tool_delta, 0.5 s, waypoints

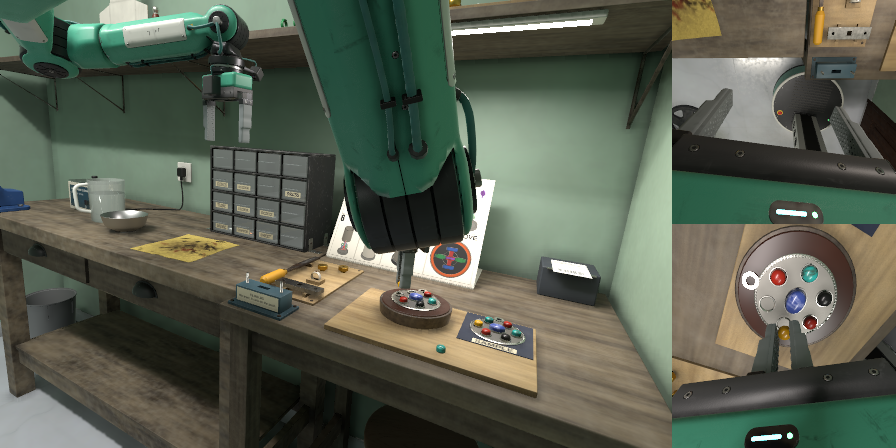R 151 244 682, 0 100 1, 11 0 -99, 13. L -233 -10 790, 0 100 0, 78 0 -62, 110. Base. Camera 318, 1 20 98, 100 -7 0

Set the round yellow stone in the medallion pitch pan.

R499499519500500498487 L500500500500500500500 B501501500
